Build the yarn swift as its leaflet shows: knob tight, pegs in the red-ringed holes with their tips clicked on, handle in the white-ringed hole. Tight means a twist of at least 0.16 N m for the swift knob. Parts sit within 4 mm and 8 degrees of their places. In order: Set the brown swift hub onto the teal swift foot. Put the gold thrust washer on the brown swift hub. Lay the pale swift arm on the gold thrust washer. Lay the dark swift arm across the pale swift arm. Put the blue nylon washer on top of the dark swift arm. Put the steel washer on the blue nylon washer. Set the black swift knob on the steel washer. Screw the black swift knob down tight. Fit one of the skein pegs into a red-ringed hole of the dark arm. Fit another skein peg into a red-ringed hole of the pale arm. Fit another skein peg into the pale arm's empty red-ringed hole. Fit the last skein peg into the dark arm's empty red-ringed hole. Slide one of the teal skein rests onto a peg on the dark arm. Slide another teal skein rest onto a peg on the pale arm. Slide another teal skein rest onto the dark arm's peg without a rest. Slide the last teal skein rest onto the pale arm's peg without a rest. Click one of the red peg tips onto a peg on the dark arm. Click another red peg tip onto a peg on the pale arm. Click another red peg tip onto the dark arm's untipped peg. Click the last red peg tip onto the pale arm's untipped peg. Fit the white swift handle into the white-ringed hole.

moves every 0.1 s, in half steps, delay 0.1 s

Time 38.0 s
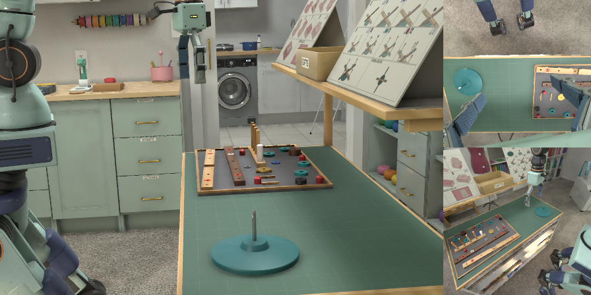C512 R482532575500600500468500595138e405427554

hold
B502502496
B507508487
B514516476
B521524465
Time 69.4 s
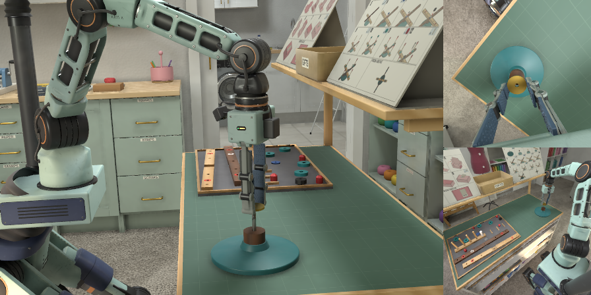C512 R515584501500600501545500589041e438487532

R500512500
hold
hold
R500510500
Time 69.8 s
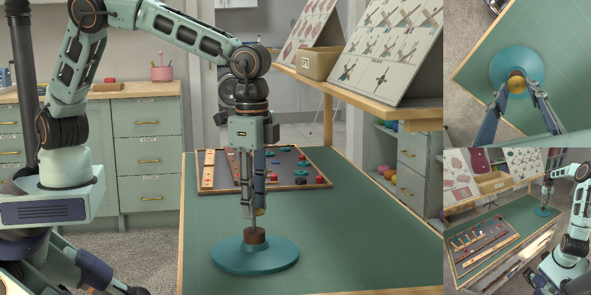C512 R515587501500600501545500589041e439488531

R500520500
R500522500
R500516500
R500508500
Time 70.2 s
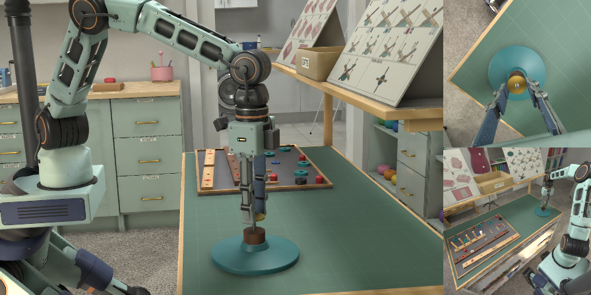C512 R515590501500600501545500589041e439488531

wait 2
R501506502
R502502504
R501502506
R502502508
hold
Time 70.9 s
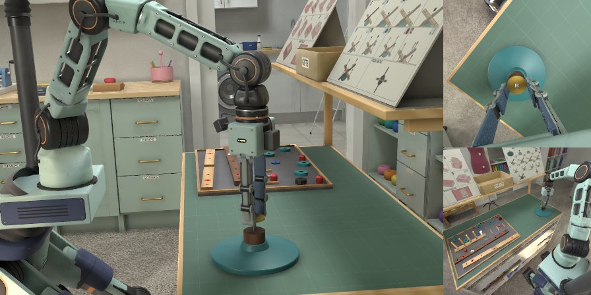C512 R515590501500600500545500589041e439488531

R502502504
R501502502
R500504500
hold
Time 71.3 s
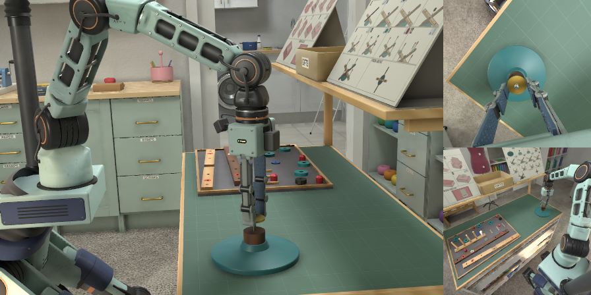C512 R515591501500600500545500589041e440488531

hold
hold
R500518500
R500532500
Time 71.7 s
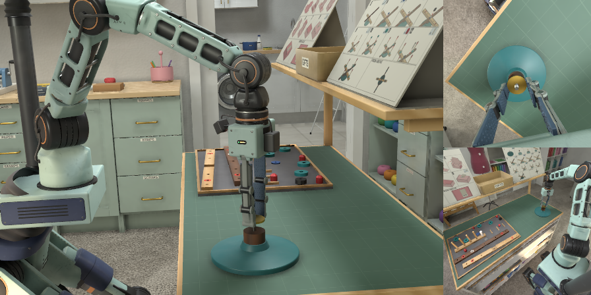C512 R515592501500600501545500589041e440489531

R502526499
hold
R500500500
hold
R500500500500500500517
hold
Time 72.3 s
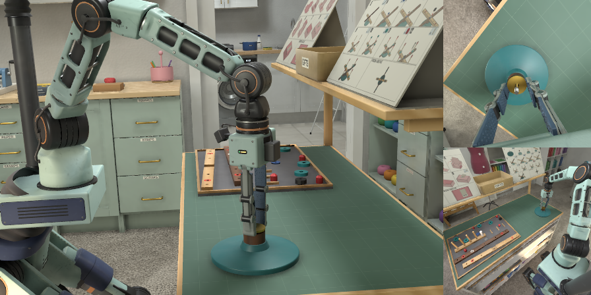C512 R516595501500600500545500589041e441490530

hold
hold
hold
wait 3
R498498501
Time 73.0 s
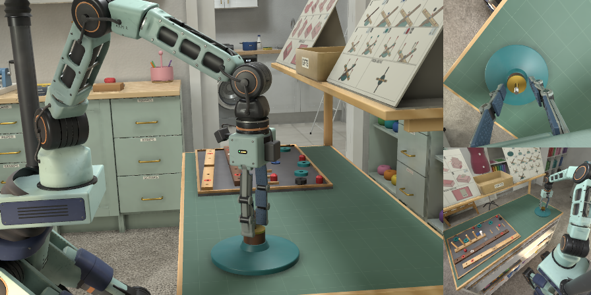C512 R516595501500600501545500589058e441490530

R495486507500502500500
R487472518500508500500
R472466546501516502500
R458468571501524502500e459454548
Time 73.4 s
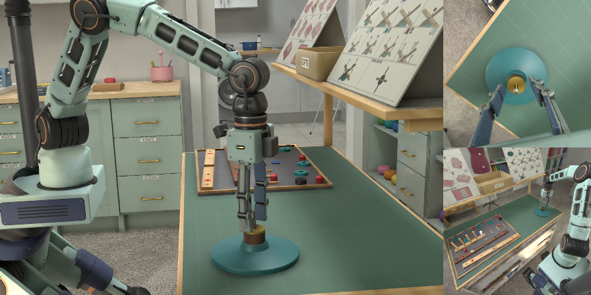C512 R514593503500600501547500588058e439488532

R454476586501528502500e456454554
R453484593501530502497
R460492601503530501497
R464496601503528501500
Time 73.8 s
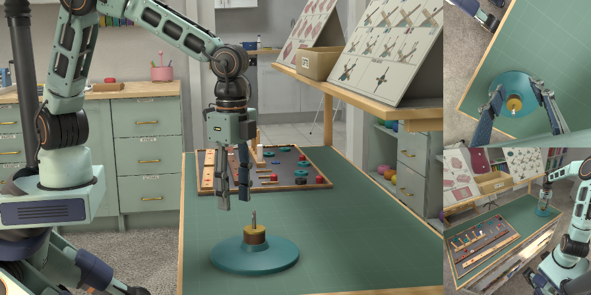C512 R503587523499600501566500575055e428476547

R470498603501526502500
R479500603501522502500
R483502607503520501500
R487502606500520500497
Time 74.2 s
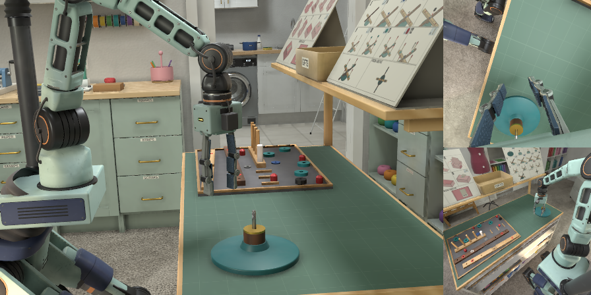C512 R497587542499600501578500563055e424472557

R489502607500520500500
R493502609500518500500
R496504606503516501500
R496504606503516501500
